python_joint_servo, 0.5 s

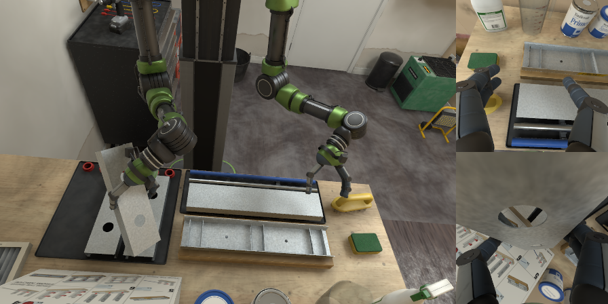R joints -18 13 98 -59 -86 -124, 593 -207 1115, 16 -37 -92, -62 69 -38, 85, tips 0 -49 145, 12 52 147, -12 54 147. L joints 43 1 102 61 -101 38, 526 400 1071, 74 -5 -67, -7 -100 0, 102, tips 0 61 146, 12 -59 147, -12 -59 147. Torso joints 818. Base. Camera 984 -19 1801, -64 10 -76, 4 99 10
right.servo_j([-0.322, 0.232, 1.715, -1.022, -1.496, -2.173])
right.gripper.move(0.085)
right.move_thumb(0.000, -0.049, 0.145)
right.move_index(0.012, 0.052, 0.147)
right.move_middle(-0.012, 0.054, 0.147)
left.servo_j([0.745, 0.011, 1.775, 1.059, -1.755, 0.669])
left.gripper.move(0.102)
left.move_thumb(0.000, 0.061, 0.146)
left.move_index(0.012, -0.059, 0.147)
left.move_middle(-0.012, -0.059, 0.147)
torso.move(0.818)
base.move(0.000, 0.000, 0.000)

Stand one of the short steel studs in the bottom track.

right.servo_j([-0.595, 0.543, 1.298, -1.091, -1.567, -2.597])
right.gripper.move(0.070)
right.move_thumb(0.000, -0.001, 0.131)
right.move_index(0.012, 0.009, 0.139)
right.move_middle(-0.012, 0.010, 0.140)
left.servo_j([0.746, 0.011, 1.776, 1.060, -1.756, 0.669])
left.move_index(0.012, -0.060, 0.147)
left.move_middle(-0.012, -0.060, 0.147)
